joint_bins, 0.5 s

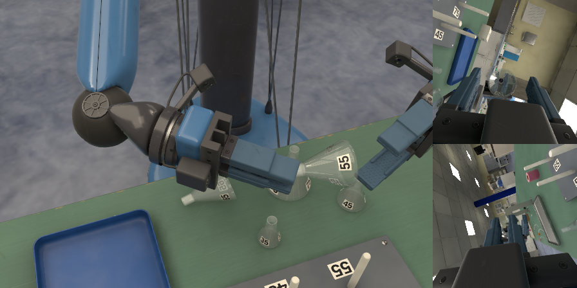R joints 9 28 37 94 -69 -16, 661 -100 1020, 49 87 -9, -18 0 -98, 14. L joints -1 26 40 98 -60 -15, 660 16 1020, 49 -87 -9, 18 0 98, 75. Torso joints 845. Camera 958 -234 1439, -64 12 -76, 18 98 0

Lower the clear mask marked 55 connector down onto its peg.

128 127 129 128 128 129 24 116 128 128 134 139 126 203 128
